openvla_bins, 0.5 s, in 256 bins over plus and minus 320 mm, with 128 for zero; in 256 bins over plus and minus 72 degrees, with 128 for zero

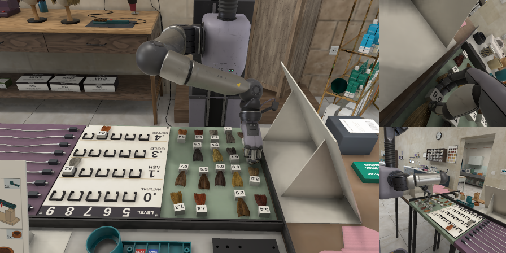R 190 92 829, -2 75 66, 3 66 -75, 19, tips 13 23 104, 20 55 105, 5 55 105, -9 34 54. Base. Camera 1433, 1 -82 -58

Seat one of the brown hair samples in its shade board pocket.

127 119 121 128 128 128 14 128 128 128 128 127 128 128 128 128 128 128 127 128 128 128
